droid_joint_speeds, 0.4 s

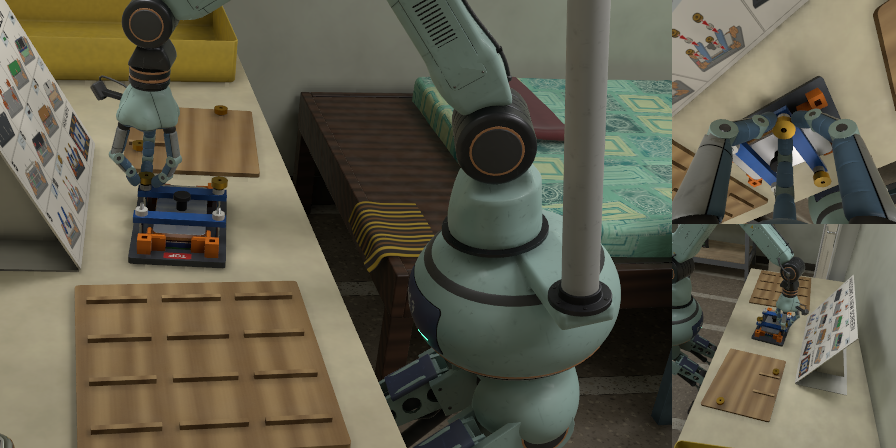R joints 15 19 99 4 52 143, 463 -124 70, 1 0 -100, -94 -35 -1, 20, tips 0 -17 146, 16 8 146, -15 10 146. Torso joints 152. Base. Camera 606 1414 837, -25 -85 -47, -97 23 11

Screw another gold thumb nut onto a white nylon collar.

[0.00, 0.00, 0.00, 0.00, 0.00, 0.86, 0.97, 0.000, 0.000, 0.000, 0.000, 0.000, 0.000, 0.000, 0.000, 0.000, 0.000, 0.000, 0.000, 0.000]
